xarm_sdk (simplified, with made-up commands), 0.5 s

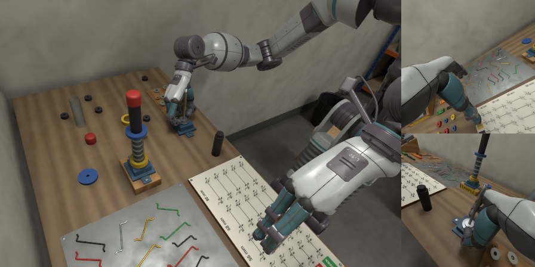R 489 -360 35, -8 32 -94, 94 33 3, 19, tips 24 31 133, 25 86 136, 9 54 93. L 584 143 256, 0 0 -100, -100 0 0, 119, tips 21 13 152, 30 -130 154, 6 -130 154. Base. Camera 874 216 644, -46 -56 -69, -83 55 11
right.set_servo_cartesian([489.0, -360.4, 35.2, 177.9, -19.2, 110.0])
right.set_gripper_position(137)
right.move_thumb(24.3, 30.6, 133.3)
right.move_index(25.5, 85.9, 135.7)
right.move_middle(8.8, 54.4, 92.7)
left.set_servo_cartesian([583.7, 143.2, 255.6, -180.0, 0.0, -90.0])
left.set_gripper_position(850)
left.move_thumb(21.3, 13.5, 151.9)
left.move_index(29.9, -129.6, 153.6)
left.move_middle(5.8, -130.1, 154.5)
base.move(0.0, 0.0, 0.0)

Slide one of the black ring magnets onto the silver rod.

right.set_servo_cartesian([522.5, -446.3, 35.2, 178.6, -19.1, 109.8])
right.set_gripper_position(135)
right.move_thumb(24.3, 30.4, 133.4)
right.move_index(25.5, 86.0, 135.7)
right.move_middle(8.8, 54.2, 92.1)
left.set_servo_cartesian([584.0, 143.3, 255.7, -180.0, 0.0, -90.0])
base.move(0.0, -0.1, 0.0)
